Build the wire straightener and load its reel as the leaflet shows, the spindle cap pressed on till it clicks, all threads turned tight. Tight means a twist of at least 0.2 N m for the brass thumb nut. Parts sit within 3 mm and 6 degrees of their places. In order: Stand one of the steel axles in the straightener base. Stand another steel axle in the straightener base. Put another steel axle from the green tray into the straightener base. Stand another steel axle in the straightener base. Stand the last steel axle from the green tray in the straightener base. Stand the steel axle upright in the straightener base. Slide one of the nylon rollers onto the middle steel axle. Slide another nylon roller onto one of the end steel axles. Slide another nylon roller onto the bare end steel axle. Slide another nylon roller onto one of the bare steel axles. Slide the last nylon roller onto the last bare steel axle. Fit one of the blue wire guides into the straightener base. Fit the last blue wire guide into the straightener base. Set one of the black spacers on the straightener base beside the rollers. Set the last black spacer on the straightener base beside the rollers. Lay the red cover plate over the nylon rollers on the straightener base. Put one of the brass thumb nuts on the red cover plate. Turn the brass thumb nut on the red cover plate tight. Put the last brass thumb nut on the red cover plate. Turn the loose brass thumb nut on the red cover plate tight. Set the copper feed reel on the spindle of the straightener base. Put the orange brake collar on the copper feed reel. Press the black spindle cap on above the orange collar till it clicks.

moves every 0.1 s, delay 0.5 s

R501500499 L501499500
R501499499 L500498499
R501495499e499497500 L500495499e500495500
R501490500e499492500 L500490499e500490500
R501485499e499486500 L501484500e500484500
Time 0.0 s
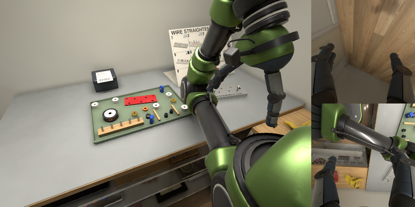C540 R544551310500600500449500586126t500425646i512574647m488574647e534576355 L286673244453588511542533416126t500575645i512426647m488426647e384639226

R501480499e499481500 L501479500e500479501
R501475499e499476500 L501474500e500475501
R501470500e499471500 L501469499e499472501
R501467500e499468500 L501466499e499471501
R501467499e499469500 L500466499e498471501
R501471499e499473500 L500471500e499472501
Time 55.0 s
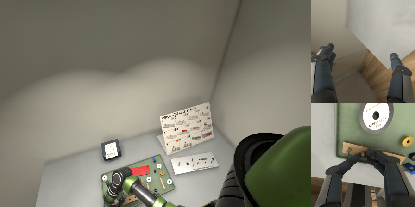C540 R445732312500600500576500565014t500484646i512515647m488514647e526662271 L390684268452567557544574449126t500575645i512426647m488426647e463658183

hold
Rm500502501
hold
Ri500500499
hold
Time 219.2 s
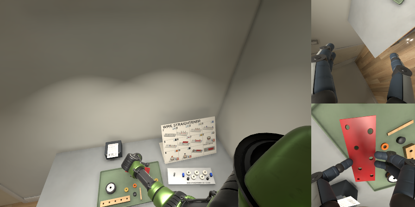C540 R471739362500600500467500405045t500469629i512531631m488531632e520659283 L390684268452567557543574449126t500575645i512426647m488426647e463658183

R545499498500536499500
R544499498500536500500
R544499498500536500500
R544499498500536500500
R544499498499536499500
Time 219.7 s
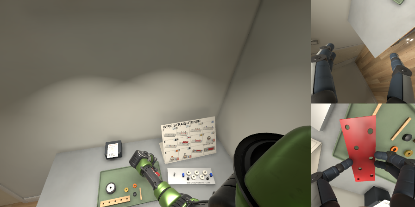C540 R487738362499600500428500431045t500469629i512531631m488531632e524660281 L390684268452567557543574449126t500575645i512426647m488426647e463658182

R544499498499536499500
R543499498499536499500
R544499497500536500500
R544499497500536500500
R544499497500536500500
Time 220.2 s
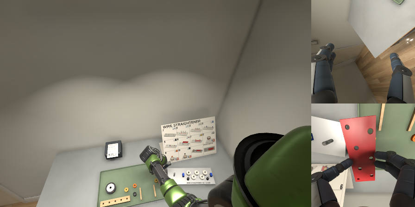C540 R506738361499600501403499476045t500469629i512531631m488531632e527660282 L390684268452567557543574449126t500575645i512426647m488426647e463658182

R544499498500536499500
R544499498500536499500
R544499498500536500500
R544499499500536500500
R544499500501536500500m500494497
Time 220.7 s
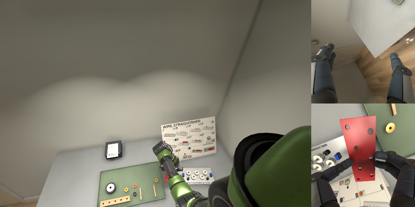C540 R524738360499600500404499528045t500469629i512531631m488531632e531660285 L390684268452567557543574449126t500575645i512426647m488426647e463658182

R545500503502536500500
R545501505504536500500
R545503504503536500500
R544504501502535500500
R537507495499531501500
